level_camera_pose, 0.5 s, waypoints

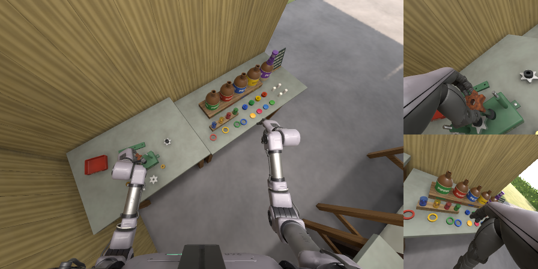R 351 734 299, 0 100 0, 0 0 100, 96, tips 15 -12 123, 26 105 124, 5 106 125, -16 106 122, -40 102 103. L -383 783 159, 0 100 0, 57 0 -82, 38, tips 14 -22 124, 23 -73 125, 5 -76 126, -13 -68 122, -33 -69 110. Base. Camera 954, 0 93 36, 100 0 0
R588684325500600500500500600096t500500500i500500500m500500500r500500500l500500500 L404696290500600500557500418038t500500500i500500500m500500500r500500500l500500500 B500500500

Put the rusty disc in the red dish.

L404690290500600500557500418023t504463486i498521494m500515495
